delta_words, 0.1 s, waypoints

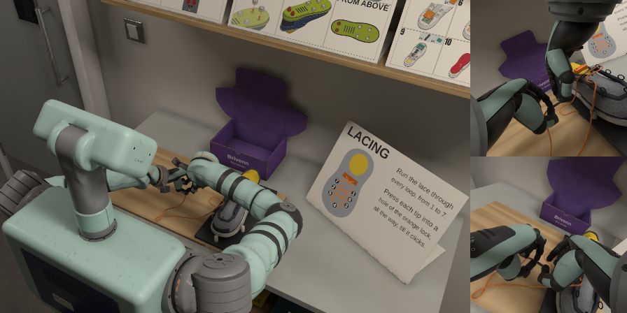R -115 1027 1032, -42 91 5, 54 21 82, 3, tips 15 28 91, 15 51 92, 6 36 63. L -130 1040 1045, 46 89 -3, -53 24 -81, 0, tips 15 -32 90, 16 -44 92, 5 -38 53. Base. Camera 1150, 0 65 76, 100 0 0

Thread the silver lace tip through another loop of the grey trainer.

R right 42 up 27 away 9 tipaway 0 open 1t500501499i500500500m500500500 L left 3 up 4 away 1 ccw 5t501496498i501504498m500501501 B500499501
